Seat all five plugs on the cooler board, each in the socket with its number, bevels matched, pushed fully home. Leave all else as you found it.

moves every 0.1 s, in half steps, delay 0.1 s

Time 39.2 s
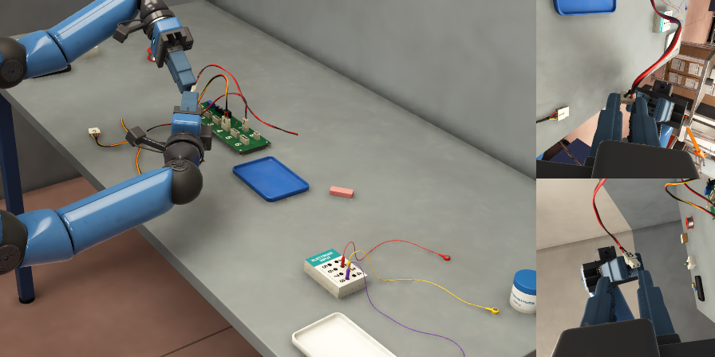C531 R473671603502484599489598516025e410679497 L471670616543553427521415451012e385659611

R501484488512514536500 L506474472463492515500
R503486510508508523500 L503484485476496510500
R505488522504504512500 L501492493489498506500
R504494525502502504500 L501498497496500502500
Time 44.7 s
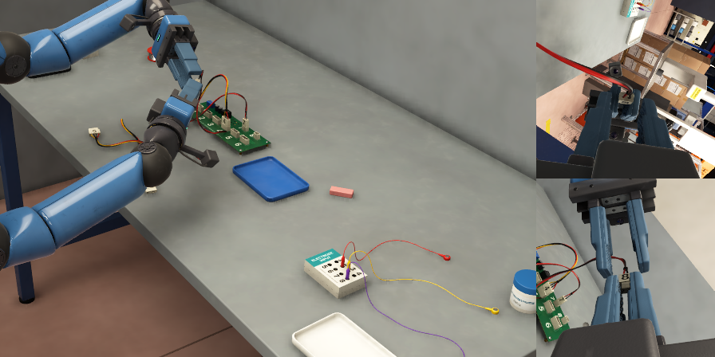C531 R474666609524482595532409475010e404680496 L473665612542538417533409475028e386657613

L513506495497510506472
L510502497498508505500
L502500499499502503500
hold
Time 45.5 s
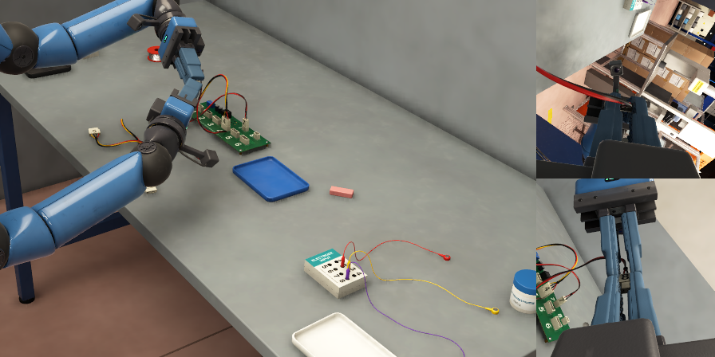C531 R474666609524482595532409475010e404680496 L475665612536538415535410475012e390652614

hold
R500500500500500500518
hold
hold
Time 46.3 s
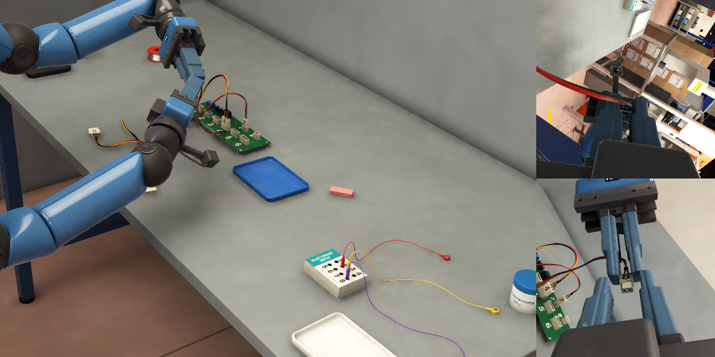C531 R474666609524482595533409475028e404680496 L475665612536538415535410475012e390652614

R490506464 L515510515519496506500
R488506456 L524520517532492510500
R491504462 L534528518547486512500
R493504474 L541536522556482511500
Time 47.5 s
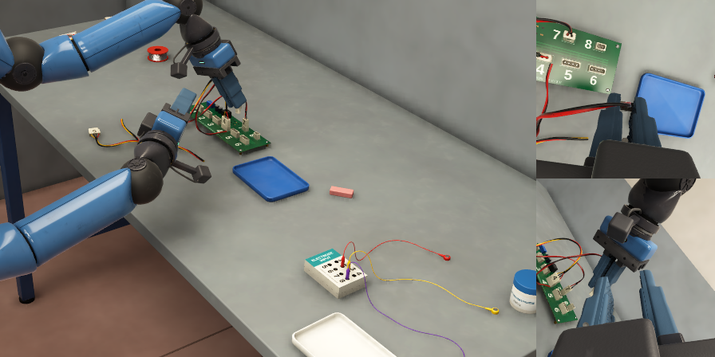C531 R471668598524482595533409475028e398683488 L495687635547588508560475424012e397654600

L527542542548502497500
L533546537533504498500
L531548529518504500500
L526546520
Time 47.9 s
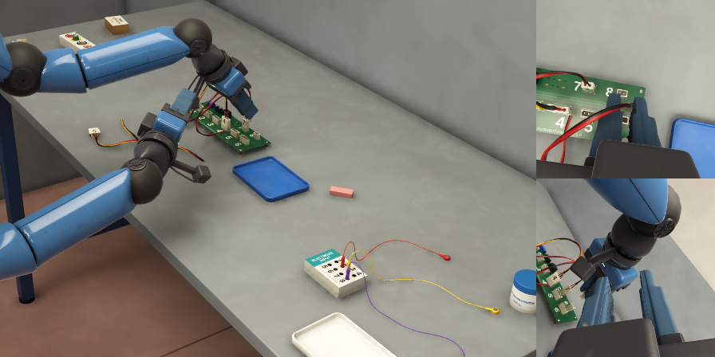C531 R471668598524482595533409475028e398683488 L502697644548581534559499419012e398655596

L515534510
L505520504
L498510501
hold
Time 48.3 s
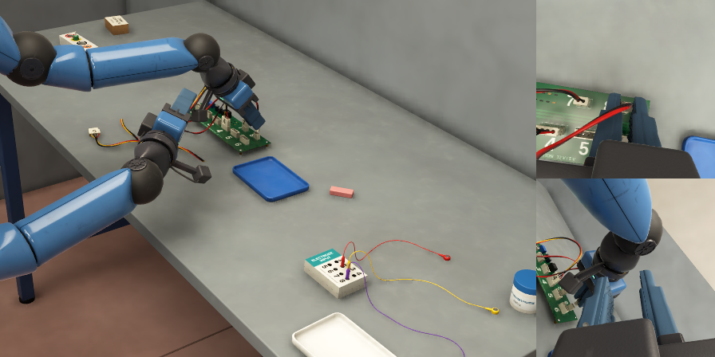C531 R471668598524482595533409475028e398683488 L505703647549580535558500419012e401650598

hold
L500500500
hold
hold
hold
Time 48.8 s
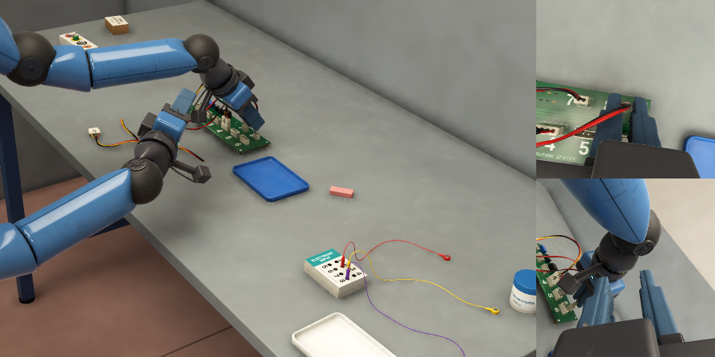C531 R471668598524482595533409475028e398683488 L504703646549580535558500419012e401650598

hold
L500502500
L500504500
L500506500
L499510498
L499512498
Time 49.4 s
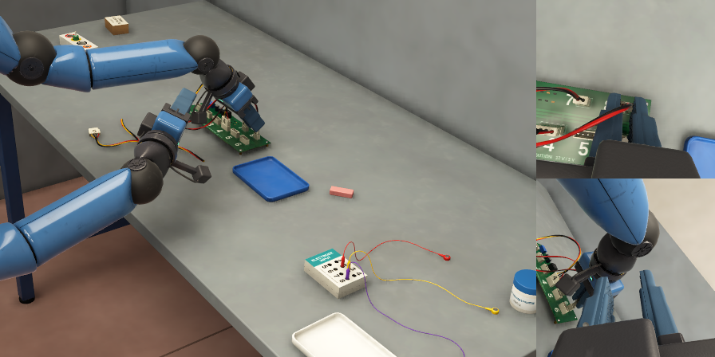C531 R471668598524482595533409475028e398683488 L504704646549580535558500419012e401650598

hold
hold
L497508499
hold
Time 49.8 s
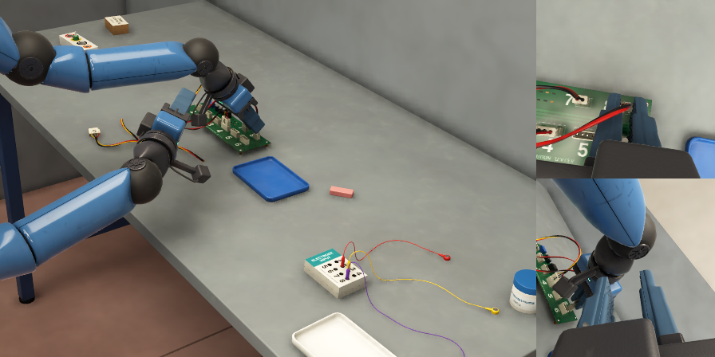C531 R471668598524482595532409475028e398682488 L504705646549580535559500419012e401650598

L497510499
L499516498497500504500
L499524498
L497532499496500505500
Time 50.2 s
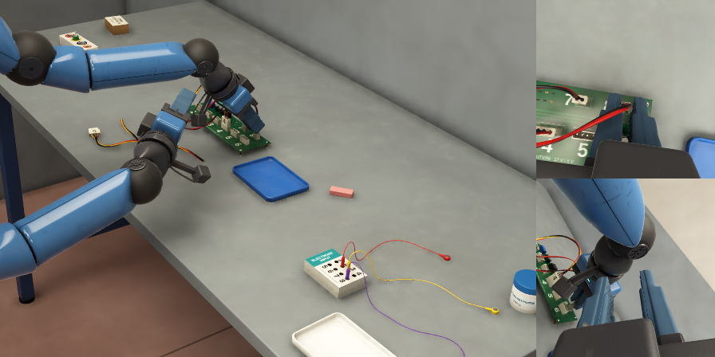C531 R471668598524482595532409475028e398682488 L505705647549580535559500419012e402650598

L496538497
L496536497497500506500
hold
hold
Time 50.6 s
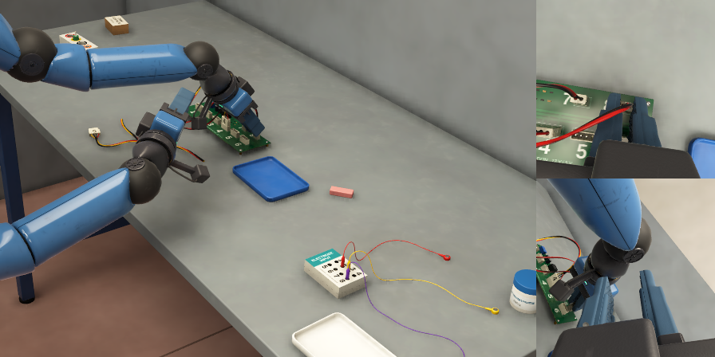C531 R471667598524482595532409475028e398682488 L505707647549580535559500419012e402649598

hold
L497518499497500504500
L500506500498500501500
L500500500500500500500
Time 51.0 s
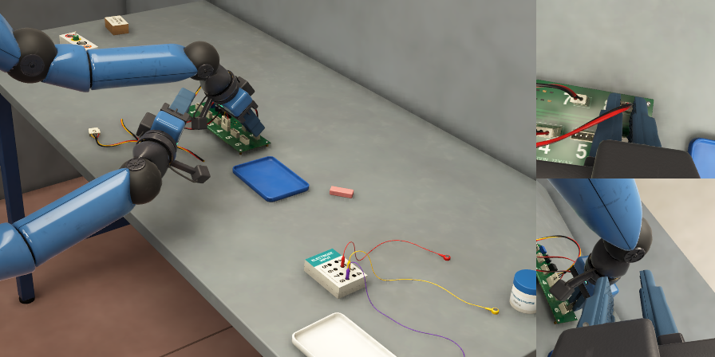C531 R471668598524482595532409475028e398683488 L505707647549580535559500419012e402649598

L500496500
L500498500
L500500500
L500502500500500500500
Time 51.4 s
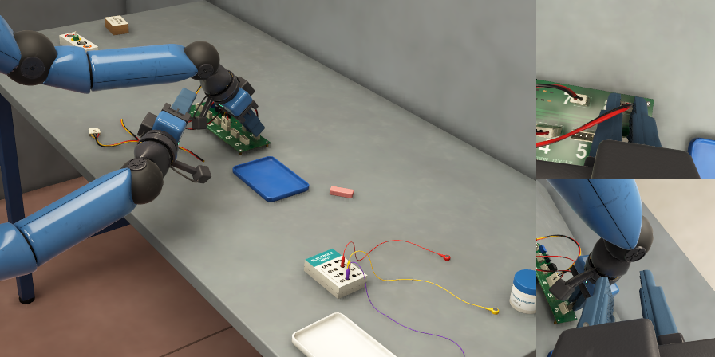C531 R471668598524482595532409475028e398683488 L505707647549580535559500419012e402650598

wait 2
L500500500500500500510
L500500500500500500506
hold
L500498500
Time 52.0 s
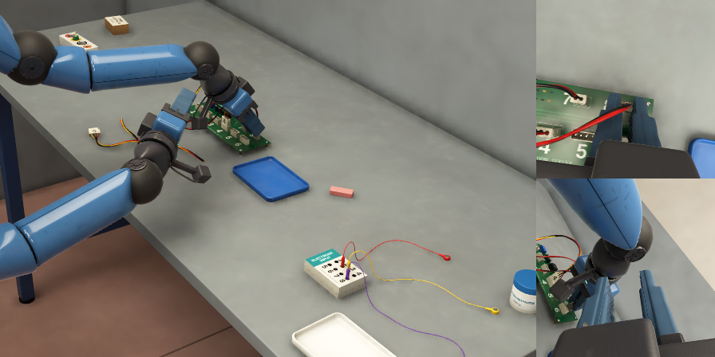C531 R471668598524482595533409475028e398683488 L505707647549580535559500419012e402650598

L499494498
L496488497
L492474493
L487460489
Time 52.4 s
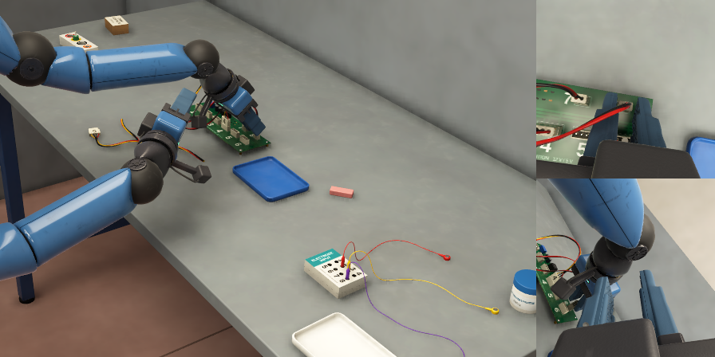C531 R471668598524482595533409475028e398683488 L504706646549580535559500419018e401651597

L481446485
L475442482
L477450483
L485466488
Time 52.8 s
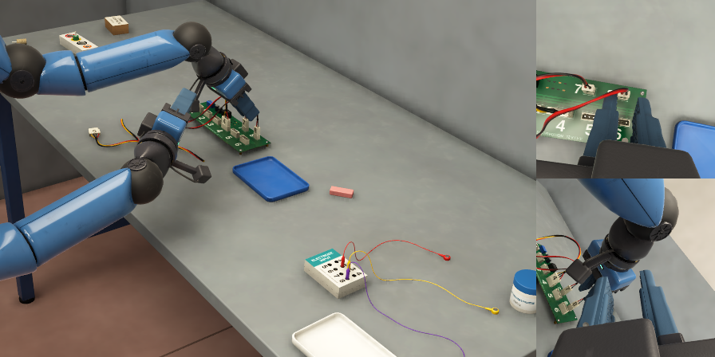C531 R471668598524482595533409475028e398682488 L500695643549580535559500419018e397656595

L493484495
hold
hold
L500498500
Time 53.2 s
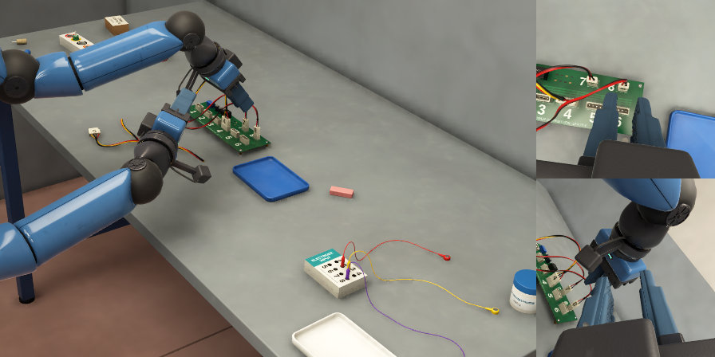C531 R471668598524482595533409475028e398683488 L498690642549580535559500419018e395658594

hold
L494496501504502503520
L488494504508508507500
L477492508517516516500
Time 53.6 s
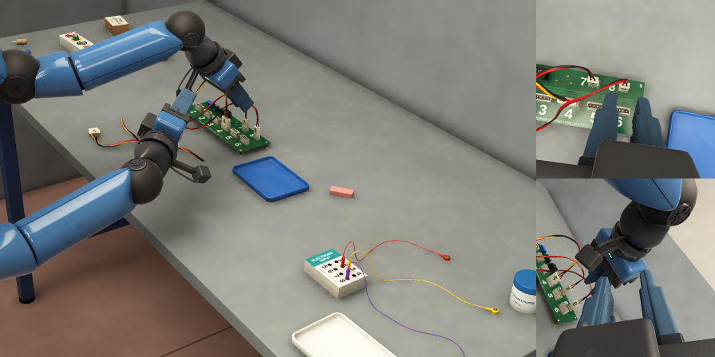C531 R471668598524482595533409475028e398682488 L497690642548580536558501419018e395658594

L461490512526524525500
L448488514531530533500
L440488516534532539500
L435490514533534541500
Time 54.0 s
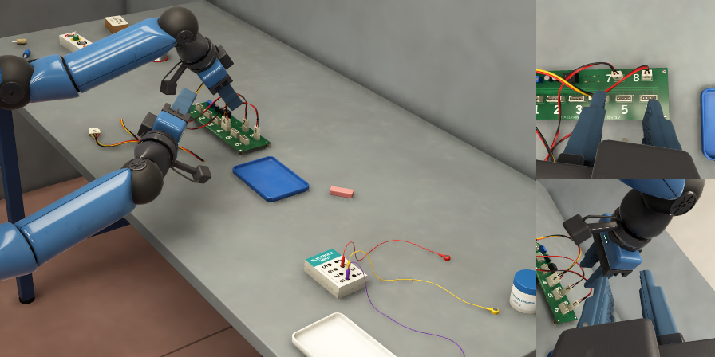C531 R471668598524482595533409475028e398683488 L490688644541581542541525412038e393661593

L432494513531534542500
L430498512529532546500
L427502511528532549500
L424504510524532551500
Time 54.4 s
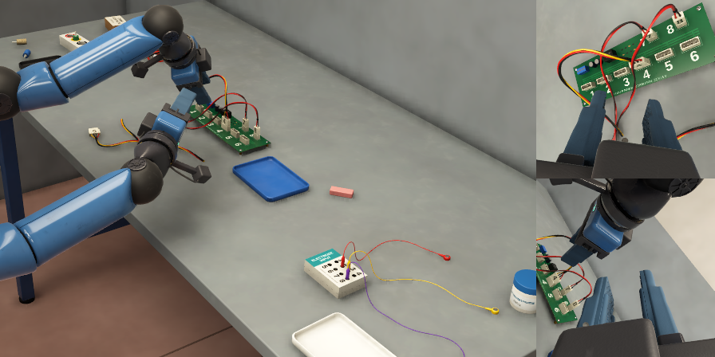C531 R471668598524482595533409475028e398683488 L475686647527580553505554416038e387665591

L421508508523530551500
L420512506520528551500
L417516505517528554500
L416518503515528555500
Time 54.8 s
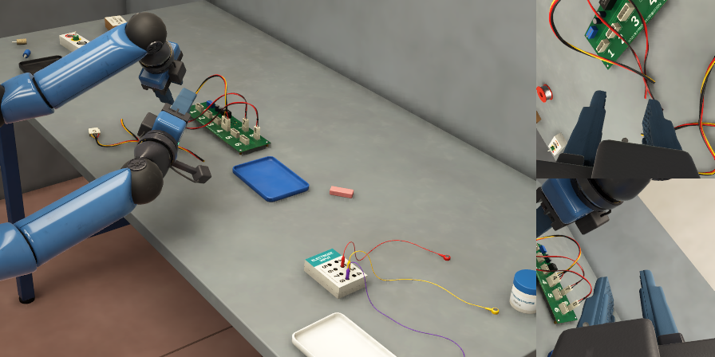C531 R471668598524482595533409475028e398683488 L457688649511577562463561430038e380671588

L418520503514528556500
L418522503511526555500
L419524500509524556500
L420526499507524557500
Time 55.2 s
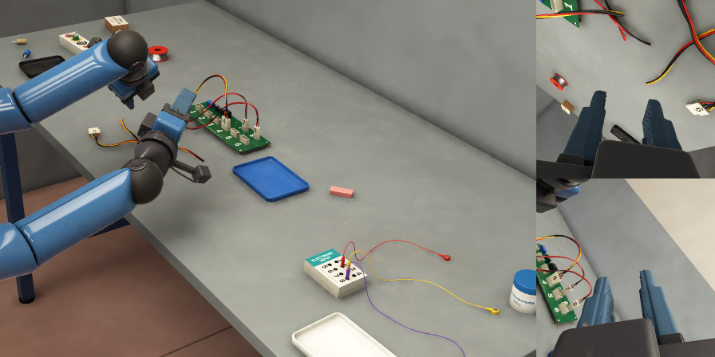C531 R471668598524482595533409475028e398682488 L439693650493571570427544448038e371676585

L420528499505524556500
L431532498504520550500
L449540497504514538500
L468542499501508524500
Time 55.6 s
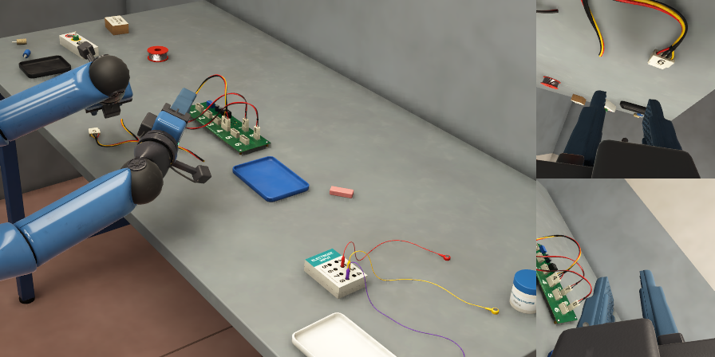C531 R471668598524482595533409475028e398683488 L422699649478562575407511465038e361680581

L484536499501504511500
L496524500
L500510500500500500500
hold
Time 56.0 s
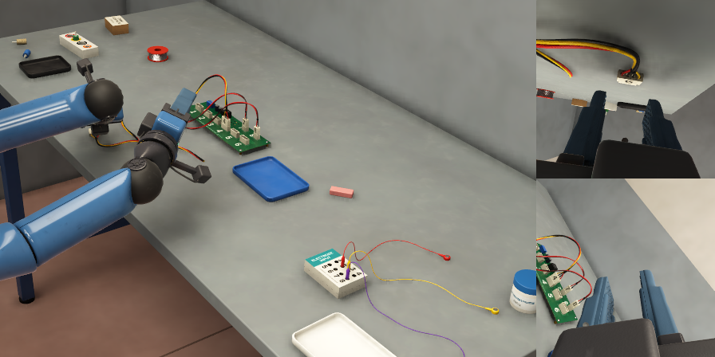C531 R471668598524482595533409475028e398683488 L417707649475558577405500469038e357681580

hold
L500506500500500500494
L500514500
L500518500
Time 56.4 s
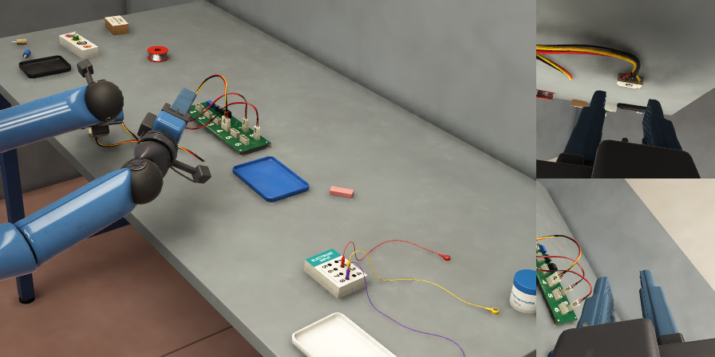C531 R471668598524482595533409475028e398682488 L418708649475559577405500469038e357681580

L500518500
L500510500
hold
hold
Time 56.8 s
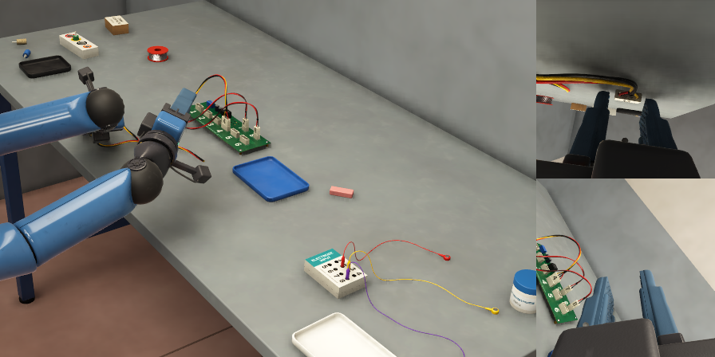C531 R471668598524482595533409475028e398683488 L418711649475558577405500469032e357681580

L500500500500500500468
hold
hold
hold
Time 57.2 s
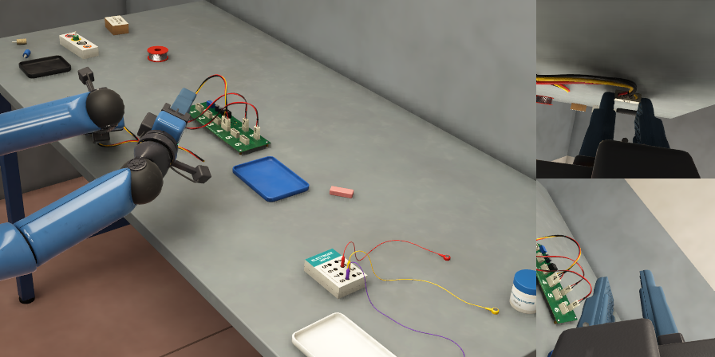C531 R471668598524482595533409475028e398682488 L418711649475558577405500469022e357681580

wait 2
R504500498 L500486500
R506500495500502500500 L502468499499500498500
R511500492 L504452495495496496500
R514500488500504500500 L511444492493492490500
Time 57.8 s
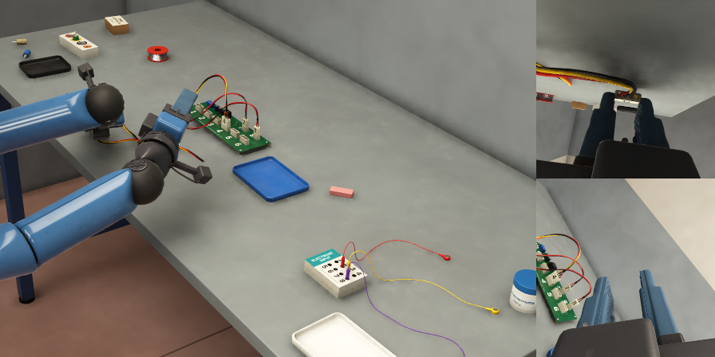C531 R472668598525482595532409474028e398683488 L418708649475559577405500469022e357681580

R519498485500506500500 L526450482487484480500
R525500483500506500500 L541460471479476468500
R529500478500506500500 L559466462472472463500
R532500474500508500500 L573468459470474459500
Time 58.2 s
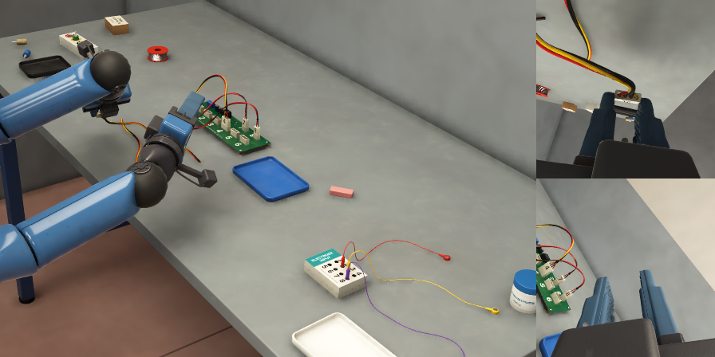C531 R476668595528482594531409473028e399682488 L423697645477570567410511457022e364679582

R535500472500510500500 L585464460470478457500
R536498470500510500500 L595460461470480457500
R535498468500510500500 L599456461470482457500
R534500466500510500500 L603454459469484458500
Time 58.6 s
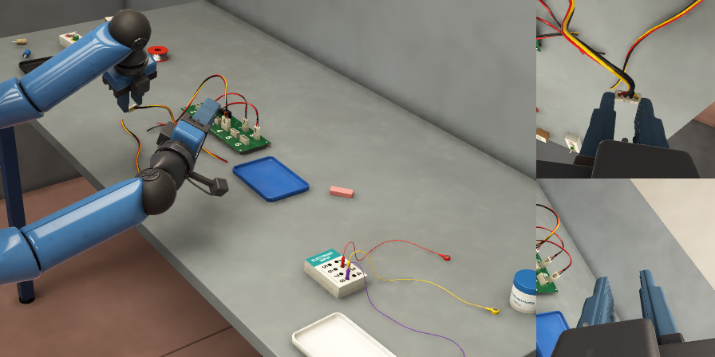C531 R484668589534482592530409471028e399682487 L442689636492588546426525438022e378672587

R532500467500508500500 L602452453465486460500
R530500466500508500500 L596450445461484464500
R523500466500508500500 L589450437456484471500
R514500466499508503500 L584452431451484476500
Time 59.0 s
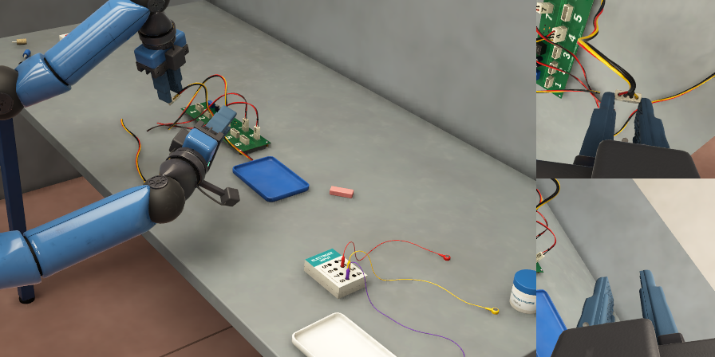C531 R491668581540482590528409470028e400683486 L464678626515596522443526422022e390663591

R506500465497508504500 L573456423447482485500
R498500467496506502507 L561460418443482494500
R489500467496504505500 L548466419440484502500
R482500466497504506500 L535474421442484510500
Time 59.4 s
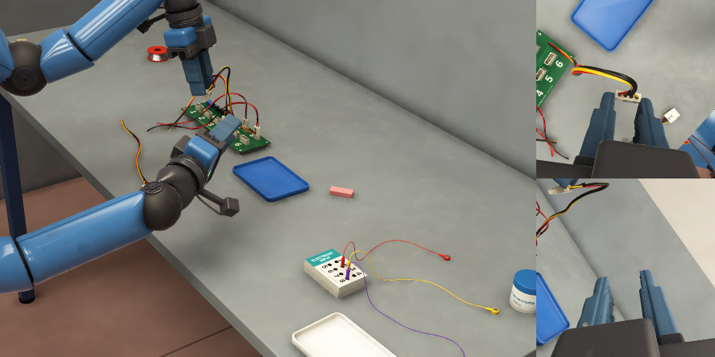C531 R493668573545485588528409470028e397683483 L480669609524596486456498410022e400652595

R475500466496504505500 L521480424444484518500
R472498467494504505500 L511486426442484524500
R472496472495506507500 L503490433445486529500
R476496476497506506500 L496494441448488534500
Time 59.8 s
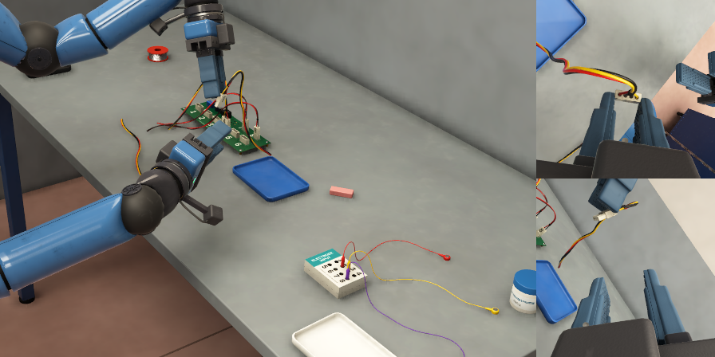C531 R488668566549490587531409473035e389684479 L486664592516585449470455416022e406645597

R482496482497504504500 L490498447452488537500
R487494489497502504500 L487502450453488540500
R494494497497502504500 L490504455453486540500
R498498501497504504500 L496504462457484538500
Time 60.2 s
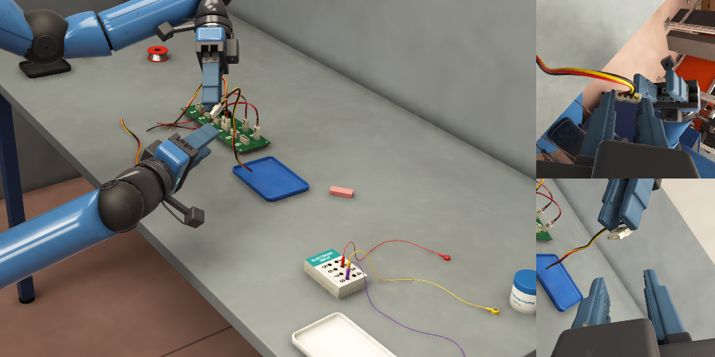C531 R484667562552495585534410474035e383684476 L484663579501563422495422437022e409640599

R500498504 L506506468460480537500
R502496508 L516508474465478532500
R506498511 L516508483474480523500
R508498511 L513506491485486515500
